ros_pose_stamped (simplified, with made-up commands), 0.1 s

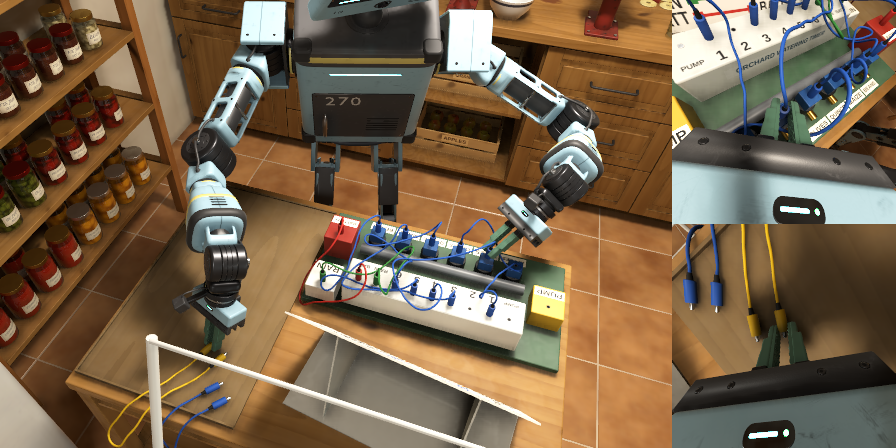R 718 -325 21, 26 -22 -94, -65 -76 0, 13. L 529 276 100, 34 -70 -63, -90 -44 0, 13. Base. Camera 1310 -75 1023, -68 0 -73, 0 100 1
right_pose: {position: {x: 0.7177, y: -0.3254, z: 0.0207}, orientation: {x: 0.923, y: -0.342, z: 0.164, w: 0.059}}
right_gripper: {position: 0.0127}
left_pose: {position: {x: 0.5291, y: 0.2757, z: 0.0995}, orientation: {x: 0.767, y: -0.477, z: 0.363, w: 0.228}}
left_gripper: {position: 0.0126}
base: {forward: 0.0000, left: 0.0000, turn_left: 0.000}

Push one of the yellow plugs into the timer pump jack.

right_pose: {position: {x: 0.7187, y: -0.3253, z: 0.0347}, orientation: {x: 0.923, y: -0.342, z: 0.163, w: 0.059}}
right_gripper: {position: 0.0000}
left_pose: {position: {x: 0.5292, y: 0.2756, z: 0.0906}, orientation: {x: 0.770, y: -0.477, z: 0.358, w: 0.226}}
left_gripper: {position: 0.0000}
base: {forward: 0.0000, left: -0.0001, turn_left: 0.000}
